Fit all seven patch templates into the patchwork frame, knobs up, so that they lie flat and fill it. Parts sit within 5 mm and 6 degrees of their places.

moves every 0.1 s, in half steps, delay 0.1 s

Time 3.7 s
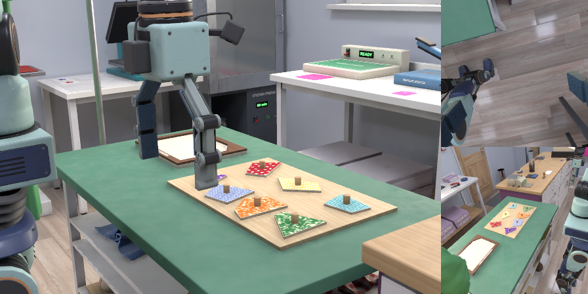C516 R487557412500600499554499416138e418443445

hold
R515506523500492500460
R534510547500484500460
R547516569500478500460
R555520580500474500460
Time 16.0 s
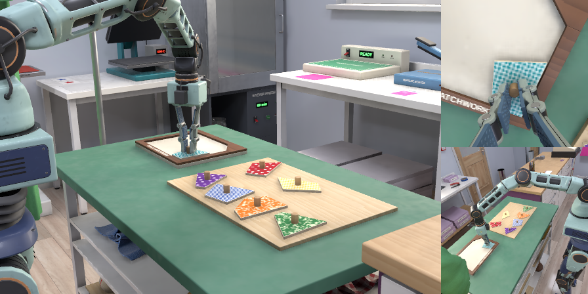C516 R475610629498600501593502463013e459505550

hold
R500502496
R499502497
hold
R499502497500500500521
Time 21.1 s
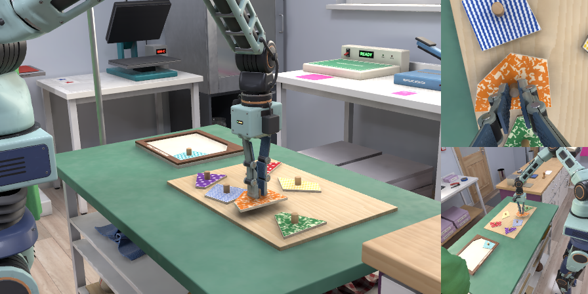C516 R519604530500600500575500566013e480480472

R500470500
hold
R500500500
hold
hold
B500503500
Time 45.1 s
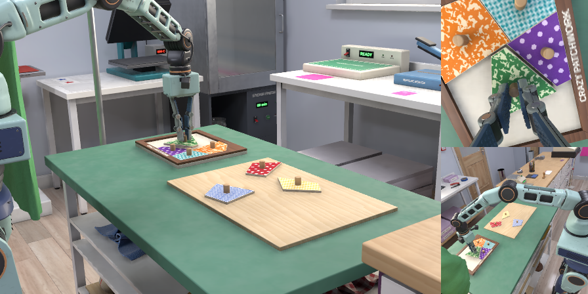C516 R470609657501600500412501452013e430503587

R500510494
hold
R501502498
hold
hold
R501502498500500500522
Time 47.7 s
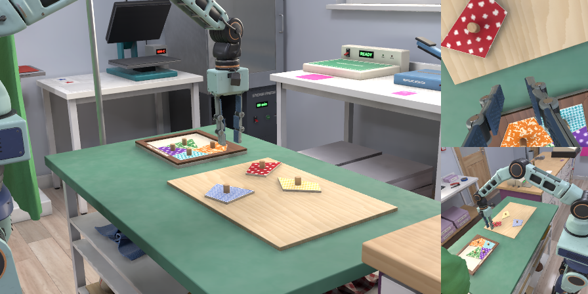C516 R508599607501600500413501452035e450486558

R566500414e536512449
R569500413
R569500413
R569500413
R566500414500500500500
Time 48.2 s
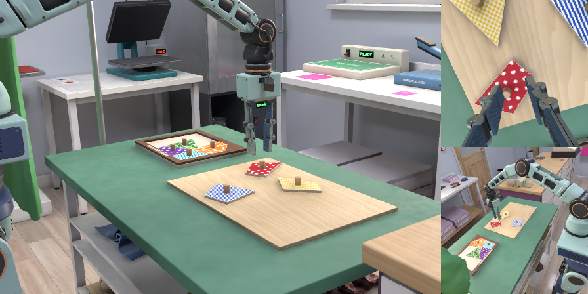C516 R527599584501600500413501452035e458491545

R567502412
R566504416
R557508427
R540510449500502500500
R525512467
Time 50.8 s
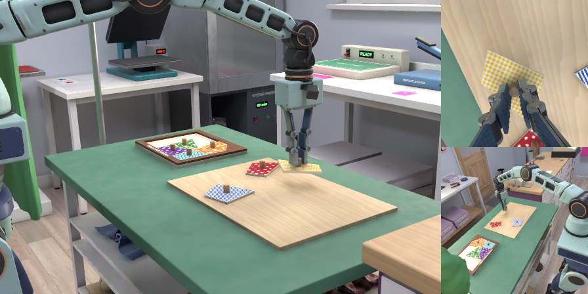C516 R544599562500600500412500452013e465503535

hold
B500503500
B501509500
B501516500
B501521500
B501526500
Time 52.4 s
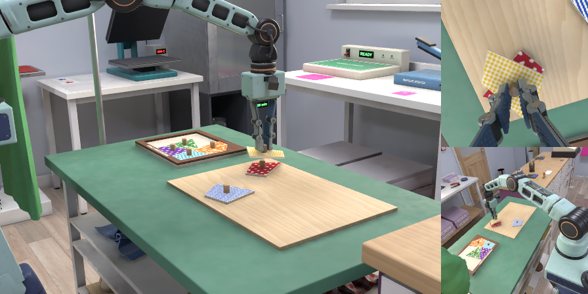C516 R526600595500600500412500452013e446503568

hold
hold
hold
hold
hold
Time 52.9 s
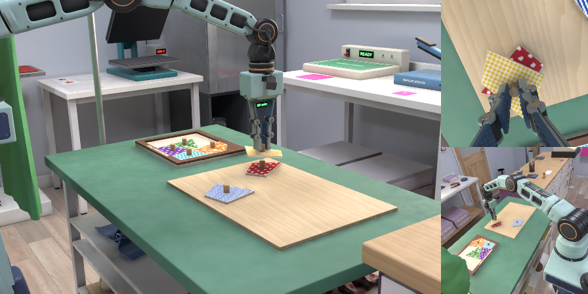C516 R525600595500600500412500453013e446503569

R493500512500488500500
R484500526500474500500
R474496548500456500500
R465492564500440500500
R460492573500432500500
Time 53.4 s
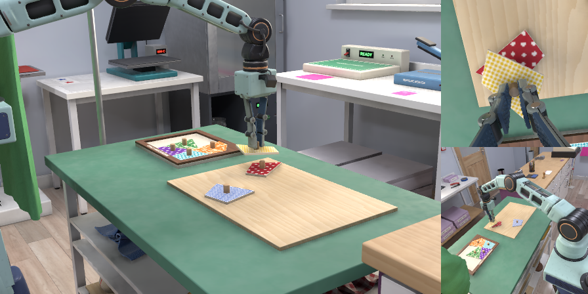C516 R520599605500600500431500427013e444499572

R458496574500432500500
R458498572500432500500
R458500574499430502500
R459500575499430502500
R460500573502432501500
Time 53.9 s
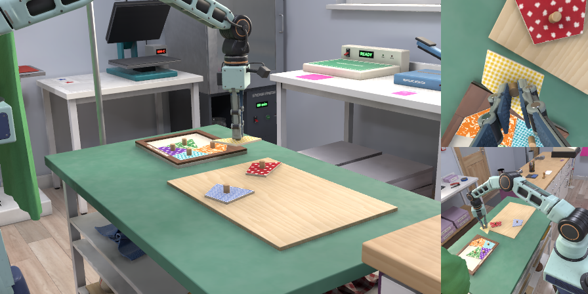C516 R508598625500600499491499400013e440496581

R458500574502432501500
R458500572500432500500
R458500574500430500500
R459500575500432500500e491514529
R460500573499432502500
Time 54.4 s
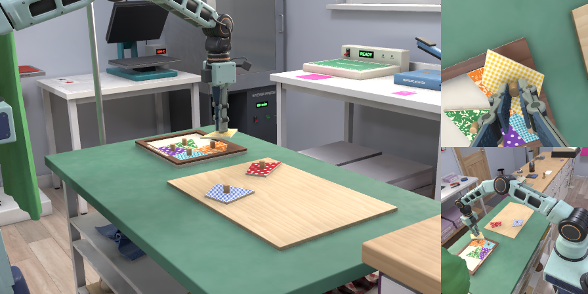C516 R497598645501600499554499416013e437497589

R460502573499430502500
R461506571500434500500
R460512568502436501500
R472518552500450500500
R480526535500466500500
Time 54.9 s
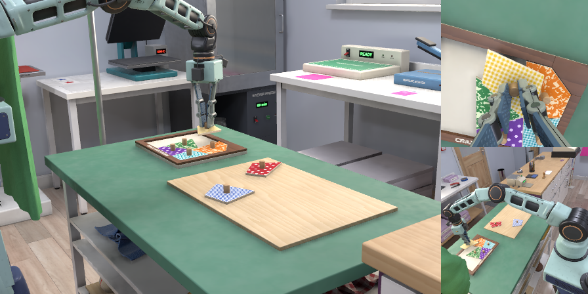C516 R486601663501600499592499461013e433504599

R489532519502482501500
R495532507
R502520501
hold
hold
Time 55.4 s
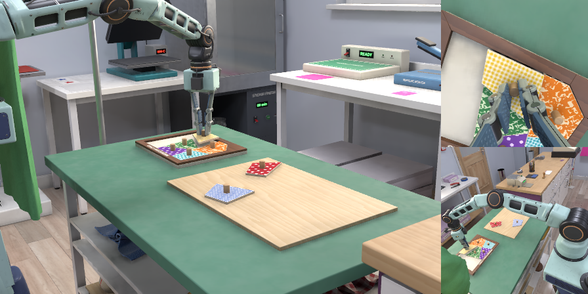C516 R485607666500600499595499469013e433509601

hold
R498504499501500498500
R498510499
R498512499
R500514500
R501512498
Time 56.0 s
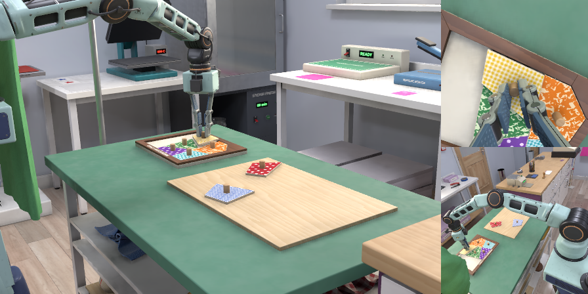C516 R485609666501600500595499469013e433509601

R501510496
hold
R501502498
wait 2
R500502500500500500521
hold
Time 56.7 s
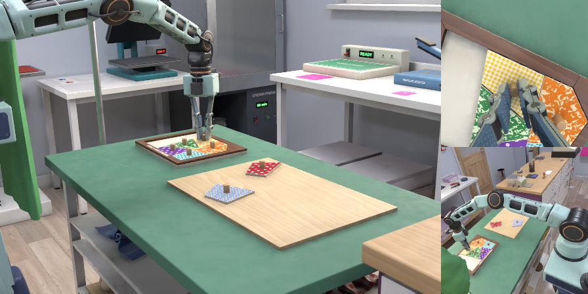C516 R485611665501600500595499469013e434510601

hold
R500500500
hold
hold
R500488500
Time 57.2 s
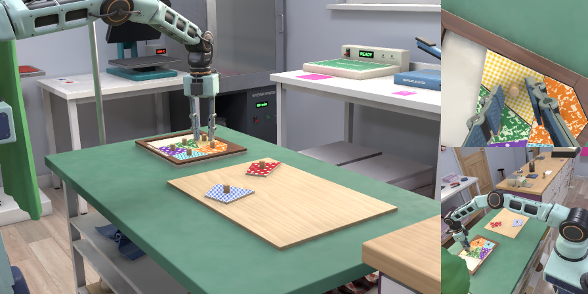C516 R485611665501600500595499469035e434510601

R500468500
R502454488
R506456468
R509466441
R512478417e518440430
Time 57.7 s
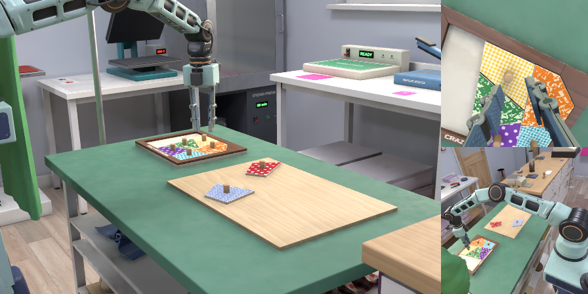C516 R486601658502600500595498469035e435499594

R514488400e521448420
R513494396e515454426
R513498396
R514500399
R515500397
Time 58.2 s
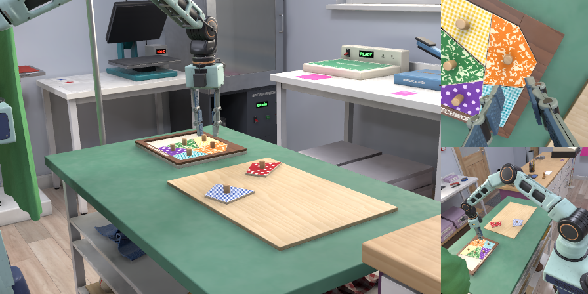C516 R490600630502600500595498469035e438485574

R514500394
R514498394499502502500
R514498399
R515500397499500502500
R514500394e500490432
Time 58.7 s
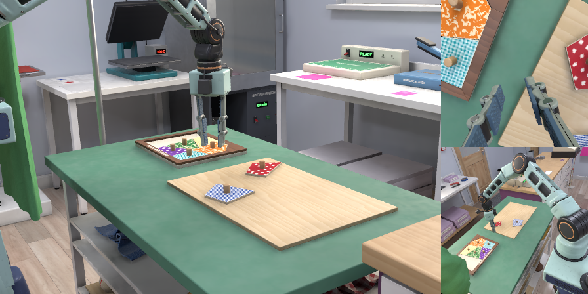C516 R494600602501600500595499468035e438479556

R516500395
R515500397
R513500396
R515500397
R514500399
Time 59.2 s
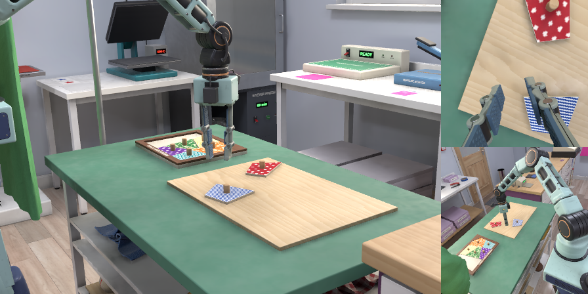C516 R499600572501600500595499468035e437477539

R514502400
R512506411
R510510438
R506514462499502502500
R501514485
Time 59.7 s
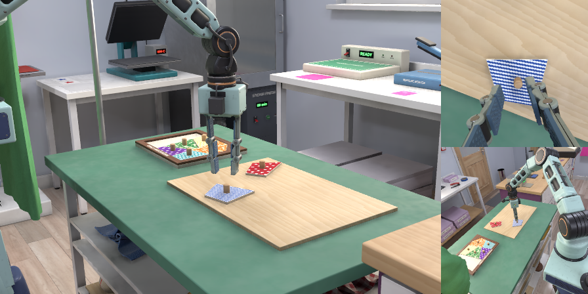C516 R502601552500600500595500468035e436479528

R500512496
hold
hold
hold
R502520501
R504538501
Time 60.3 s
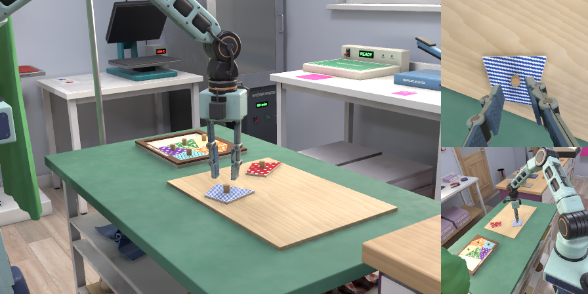C516 R502603552500600500595500468035e436480528

R504538501e513526494
R502526501501500498465
R500516500
hold
R500502500
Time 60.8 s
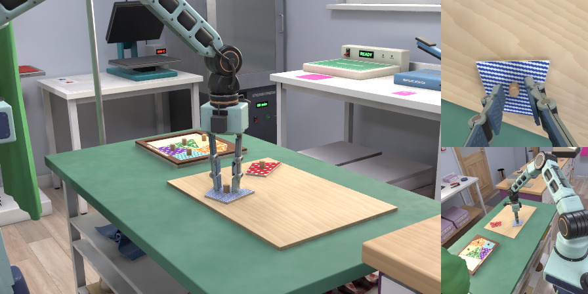C516 R502611552500600500595500468021e439485528

hold
hold
hold
hold
R500480500
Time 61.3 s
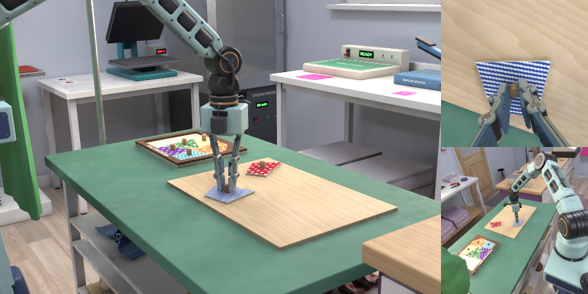C516 R502611552501600500595499468013e439485528

R499458504
R492446521500508500500
R483452541499518502500
R472466564499530502500
R464480585499538502500
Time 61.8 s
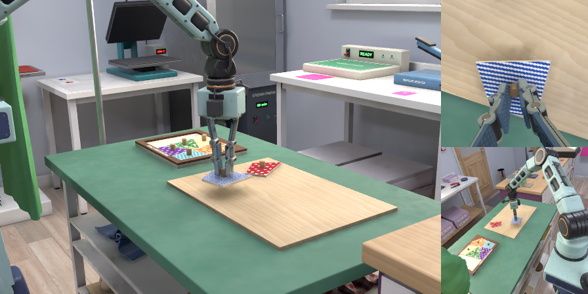C516 R500600558501600500591499459013e435475533

R459492593499542502500
R461498594499544502500
R461500594502544501500
R461500594500542500500
R459500592499542502500e490492562
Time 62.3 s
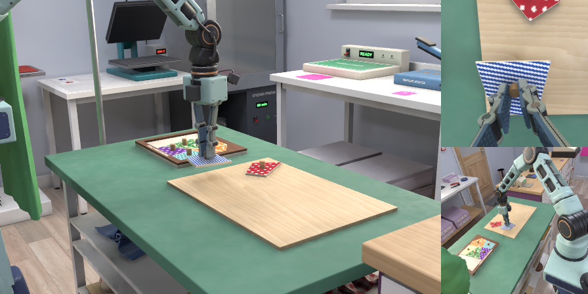C516 R488599584500600500567500426013e433470552

R461498594500542500500e488494560
R458500595500544500500
R457500597500544500500
R460500596500544500500
R460498596500544500500
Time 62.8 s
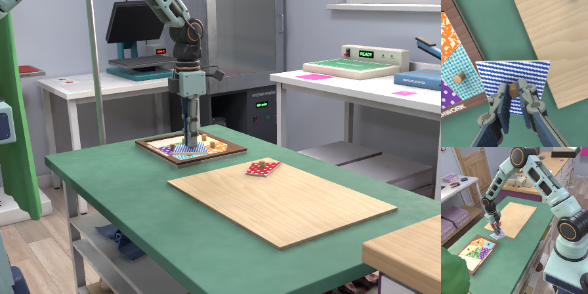C516 R477599610499600500532500405013e428468571

R461500594500544500500
R461500592500544500500
R461500594502542501500
R457500597502544501500
R458502595500544500500e476518564
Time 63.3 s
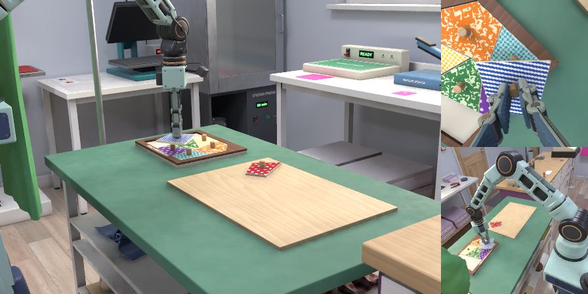C516 R465599637499600501490501401013e422471589

R461502594500542500500e476520559
R461504594500542500500e475526561
R463510587500540500500
R473518567500532500500
R480526548502522501500
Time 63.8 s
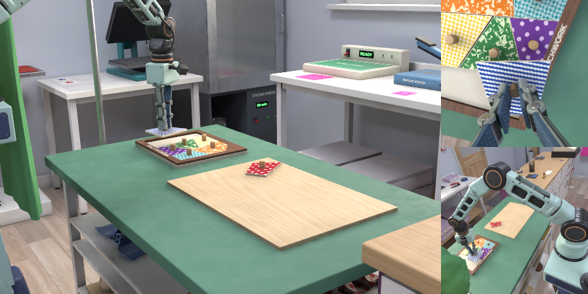C516 R454600662498600501453500412013e415478605

R491530524503510499500
R497532507
R500520500500502500500
hold
hold
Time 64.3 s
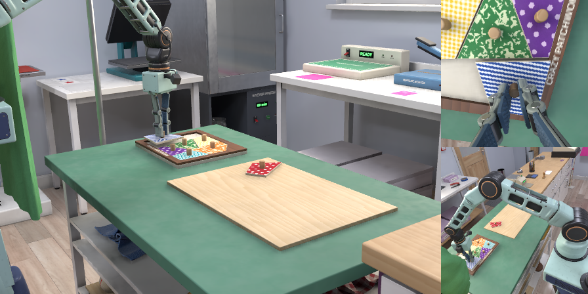C516 R453607666498600501446500416013e415483609

hold
hold
R500506500499498497500
R498510499500498496500
R498514499500500496500
R500514500
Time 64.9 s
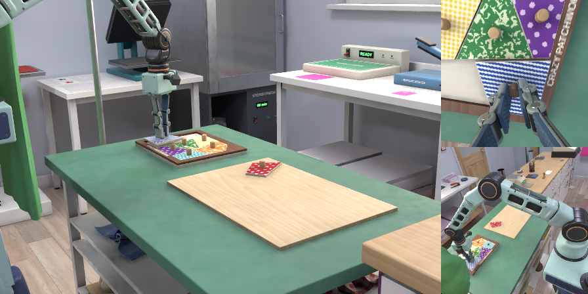C516 R452608666500600501446501416013e414483609

R501512498
R500508496
hold
R499502497
hold
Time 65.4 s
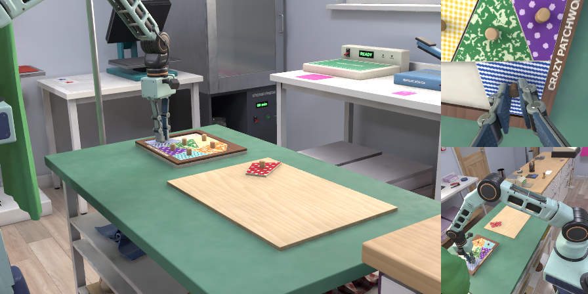C516 R452611666501600501446501416013e414484610

hold
R499502497500500500521
hold
hold
hold
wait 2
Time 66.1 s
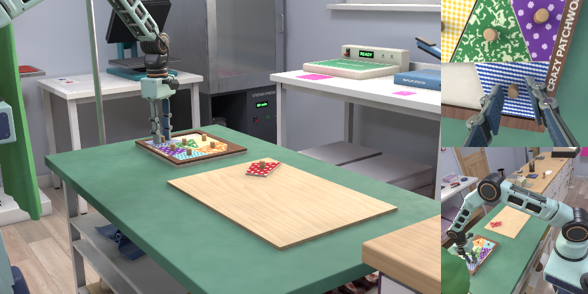C516 R452611665501600501446501416035e414484610

R500488500
R500468500
R509454493
R523454479
R543464460
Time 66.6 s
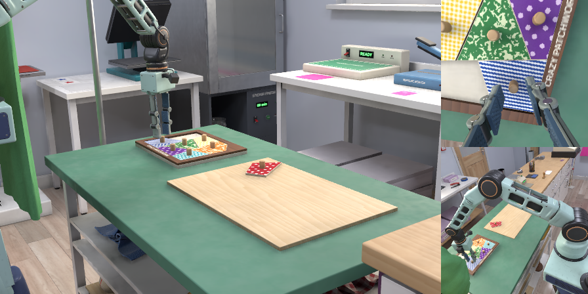C516 R453604664501600501446501416035e414478607

R558478443499500502500
R570490432
R573498429
R574500427
R573500429
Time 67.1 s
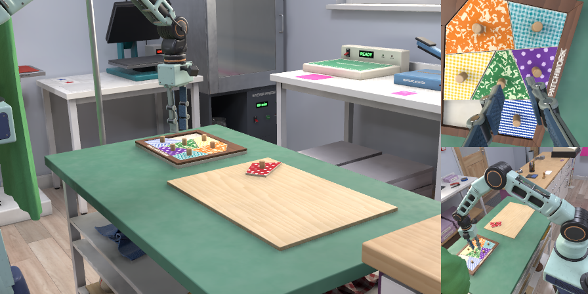C516 R471600647501600501446501416035e422477596

R574500427e540514455
R576500428
R573500429
R571500428
R574500427
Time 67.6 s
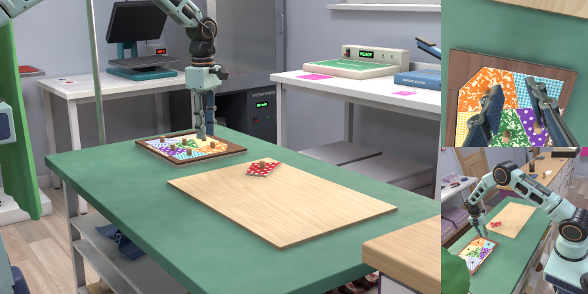C516 R492600627501600501446501416035e432482584

R577500426
R573500429500502500500
R573500429
R573502431
R573504429498500499500
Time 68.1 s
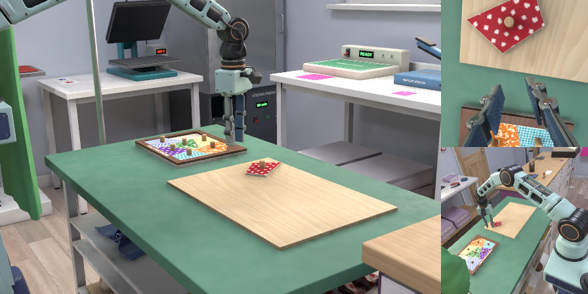C516 R512599607500600501446501416035e441492574

R563508440
R546512455
R526514476
R512514490
R504510500
